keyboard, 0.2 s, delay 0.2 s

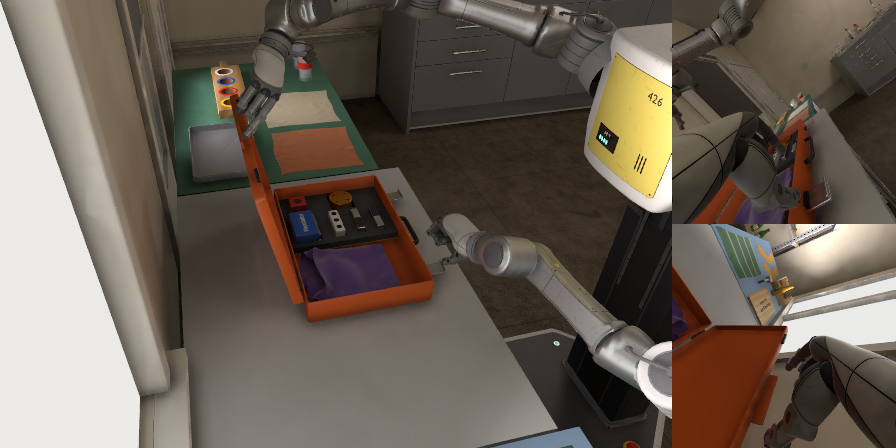R -181 549 1034, -59 79 -16, 21 -4 -98, 61, tips 10 -2 133, 16 104 135, 7 47 80, -11 43 71. L 237 826 971, -30 86 41, 34 49 -80, 35, tips 13 -16 134, 17 -86 135, 7 -47 80, -11 -44 71. Base. Camera 938, 0 62 79, 100 0 0

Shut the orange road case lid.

R> a2 f9 s1 L> d9 f4 s1 i1 j1
